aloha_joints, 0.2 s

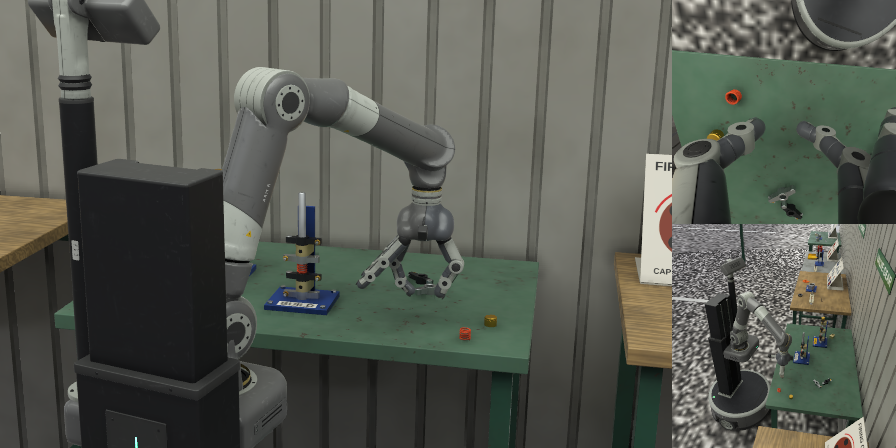R joints 21 14 -4 101 -21 77 -151, 516 -211 101, -1 0 -100, -23 97 1, 38, tips 0 -35 175, 30 119 162, 0 26 177, -30 119 162. Torso joints 540. Base. Camera -1255 -839 757, 87 41 -27, 42 -91 1
[0.373, 0.252, -0.069, 1.764, -0.363, 1.346, -2.633, 0.25, 0.000, -0.035, 0.175, 0.030, 0.119, 0.162, 0.000, 0.026, 0.177, -0.030, 0.119, 0.162, 0.540, 0.000, 0.000, 0.000]

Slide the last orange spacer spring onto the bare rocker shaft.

[0.436, 0.329, -0.091, 1.713, -0.339, 1.303, -2.703, 0.23, 0.000, -0.035, 0.176, 0.030, 0.124, 0.157, 0.000, 0.029, 0.177, -0.030, 0.124, 0.157, 0.540, 0.000, 0.000, 0.001]
